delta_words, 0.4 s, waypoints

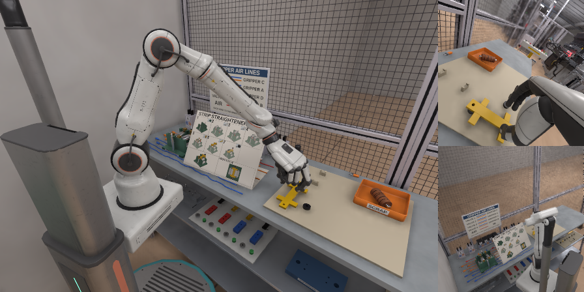R 280 542 726, 9 100 4, 75 -4 -67, 46, tips 22 32 176, 33 99 178, 9 100 177, -14 57 93, -30 55 84. Base. Camera 640, -1 45 89, 100 2 0

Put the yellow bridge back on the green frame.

R right 0 tipaway 0 close 4t500504500i500497500m500497500r499500499l501501500 B500500500
